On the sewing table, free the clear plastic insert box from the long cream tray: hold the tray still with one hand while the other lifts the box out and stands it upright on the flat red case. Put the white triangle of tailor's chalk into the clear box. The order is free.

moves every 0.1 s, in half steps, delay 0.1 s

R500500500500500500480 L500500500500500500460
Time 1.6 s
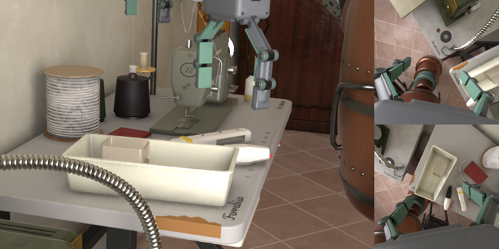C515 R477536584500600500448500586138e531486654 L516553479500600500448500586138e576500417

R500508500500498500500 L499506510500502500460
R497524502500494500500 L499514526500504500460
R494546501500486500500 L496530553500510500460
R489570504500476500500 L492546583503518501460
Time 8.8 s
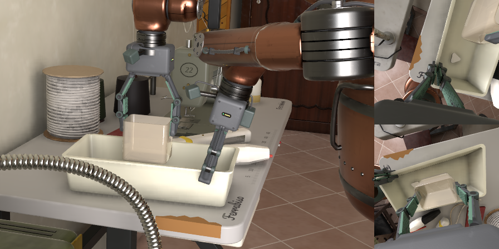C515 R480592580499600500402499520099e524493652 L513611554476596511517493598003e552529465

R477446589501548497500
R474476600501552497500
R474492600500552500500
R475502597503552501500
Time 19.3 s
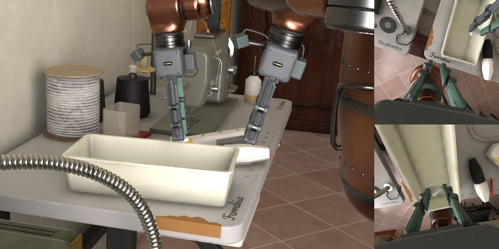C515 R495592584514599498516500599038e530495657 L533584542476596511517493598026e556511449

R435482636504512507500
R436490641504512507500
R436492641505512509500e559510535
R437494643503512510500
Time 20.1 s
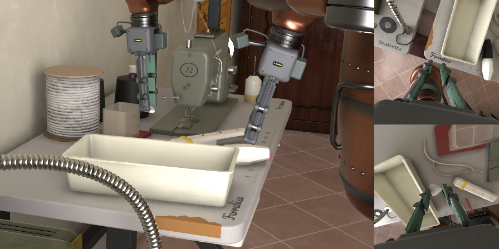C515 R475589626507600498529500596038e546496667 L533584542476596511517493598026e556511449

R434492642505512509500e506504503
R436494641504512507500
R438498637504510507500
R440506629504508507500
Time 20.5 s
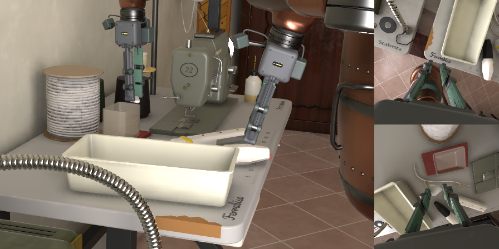C515 R466589645503600499534500594038e547497667 L533584542476596511517493598026e556511449

R453518603503506505500
R466526573503504505500
R482524540
R491516517502502503500
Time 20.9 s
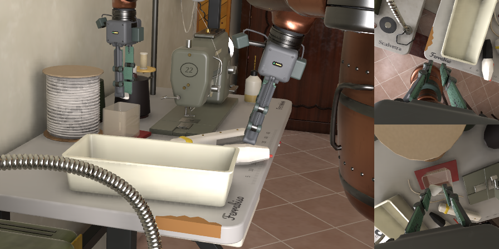C515 R458591660501600499537500593038e543496665 L533584542476596511517493598026e556511449

R499506505
hold
hold
hold
R500516500
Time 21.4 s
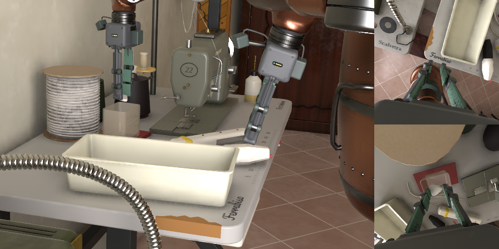C515 R457593662500600500538500593038e542496664 L533584542476596511517493598026e556511449

R500536500
R500560500
R500578500
R500586500
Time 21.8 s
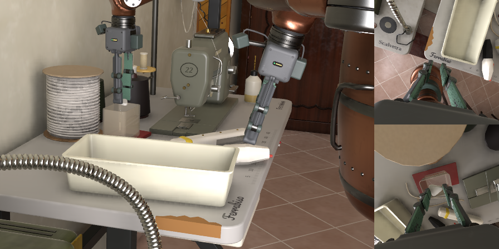C515 R457598662500600500538500593038e539497663 L533584542476596511517493598026e556511449

R501590502
R501582502
R502572499
R502556499
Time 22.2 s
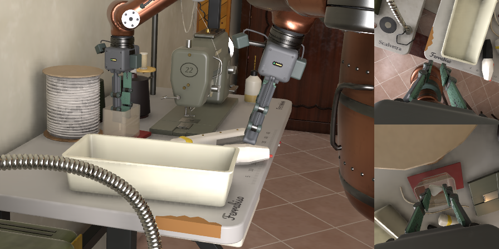C515 R457610662501600500538500593038e534498660 L533584542476596511517493598026e556511449

R502542499500500500510
R502526499500498500506
hold
hold
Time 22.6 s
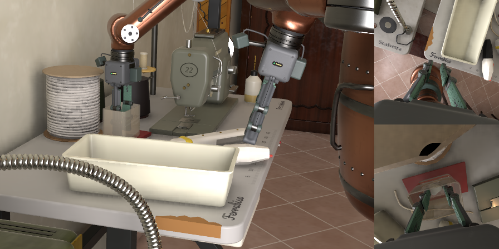C515 R457618662501600500538500593044e529499658 L533584542476596511517493598026e556511449

hold
hold
R499482498
R499462498
R499428498
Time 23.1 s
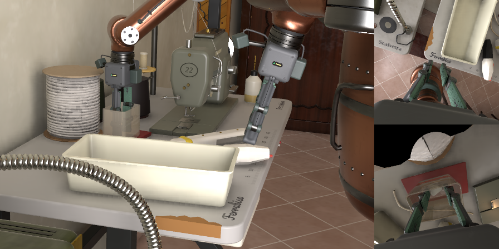C515 R457619662501600500537500593045e529499658 L533584542476596511517493598026e556511449

R502402499
R503378501
R504366500
R516362491
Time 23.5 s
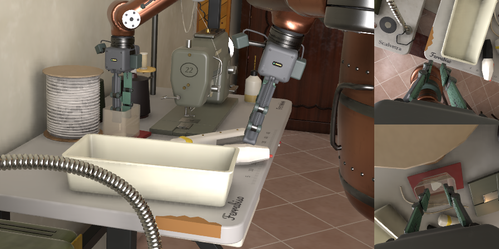C515 R457606662500600500537500593045e536497661 L533584542476596511517493598026e556511449

R532368479e574496533
R557390463
R576416452
R576444452
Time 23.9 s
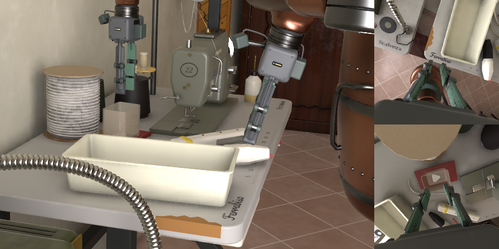C515 R461586659500600500537500593045e547496667 L533584542476596511517493598026e556511449

R565464460
R542478473
hold
hold
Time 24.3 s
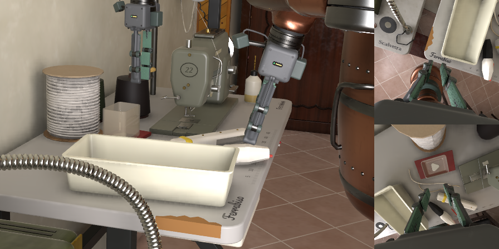C515 R471579653500600501537500593045e558496670 L533584542476596511517493598026e556511449

hold
hold
hold
hold
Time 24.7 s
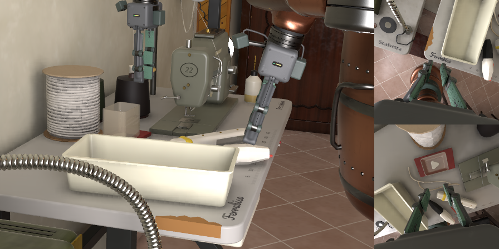C515 R472578653500600500537500593045e558496671 L533584542476596511517493598026e556511449

hold
hold
hold
hold
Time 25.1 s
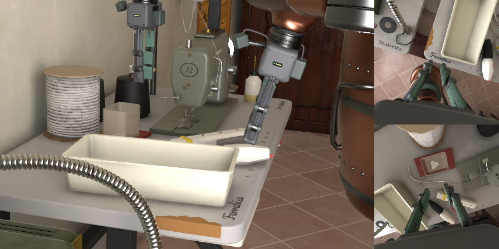C515 R472578653500600500537500593045e558496670 L533584542476596511517493598026e556511449

hold
hold
hold
hold
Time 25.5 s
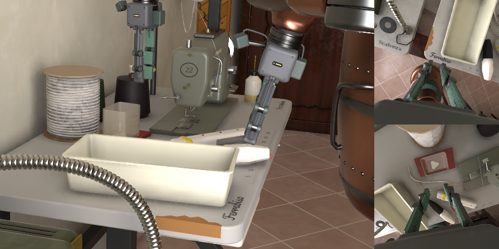C515 R472578653500600500537500593045e558496670 L533584542476596511517493598026e556511449

done
